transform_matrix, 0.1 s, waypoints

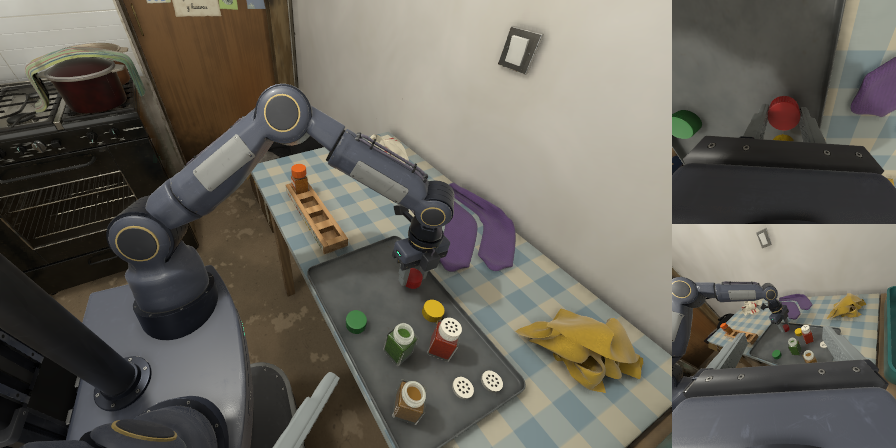R 320 -265 1166, 71 64 -28, 60 -76 -24, 110. L 579 48 859, 0 -1 -100, 100 5 0, 43. Base. Camera 264 -300 1453, 23 67 -70, 95 -32 1
right matrix: 0.369 0.597 0.712 0.320 -0.006 -0.765 0.644 -0.265 0.929 -0.242 -0.279 1.166; gripper: 0.110
left matrix: -0.046 0.999 -0.003 0.579 0.999 0.046 -0.013 0.048 -0.013 -0.004 -1.000 0.859; gripper: 0.043
base: 0.000 0.000 0.000

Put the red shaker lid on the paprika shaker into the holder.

right matrix: 0.368 0.597 0.713 0.319 -0.006 -0.765 0.644 -0.266 0.930 -0.241 -0.278 1.166
left matrix: -0.491 0.871 -0.013 0.578 0.870 0.490 -0.051 0.028 -0.038 -0.036 -0.999 0.908; gripper: 0.034
